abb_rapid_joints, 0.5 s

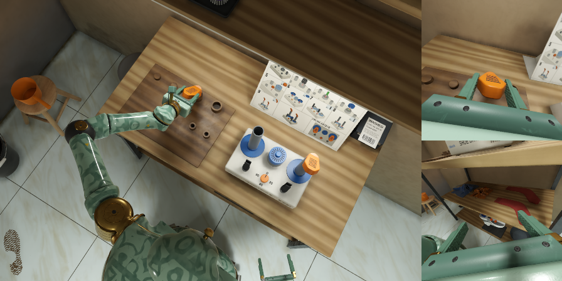R joints -25 20 4 84 132 -53 71, 287 -258 702, 68 63 -37, 70 -71 5, 110. L joints 75 68 -98 101 14 -42 -77, 594 406 946, 86 7 -50, 8 -100 0, 54. Torso joints 355. Base. Camera 148 -31 2266, 24 18 -95, 60 -80 0
T_ROB_R: MoveAbsJ [-25.2,20.5,3.5,83.5,131.8,-52.9,71.5], vmax, fine, tool0;
T_ROB_R: g_MoveTo 110.0;
T_ROB_L: MoveAbsJ [74.8,68.2,-97.7,100.7,14.0,-41.9,-76.5], vmax, fine, tool0;
T_ROB_L: g_MoveTo 53.8;
Set_torso [355.2];
Set_base [0.0,0.0,0.0];

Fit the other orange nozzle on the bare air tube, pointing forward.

T_ROB_L: MoveAbsJ [82.7,66.4,-95.0,115.3,32.7,-62.3,-78.9], vmax, fine, tool0;
T_ROB_L: g_MoveTo 43.9;
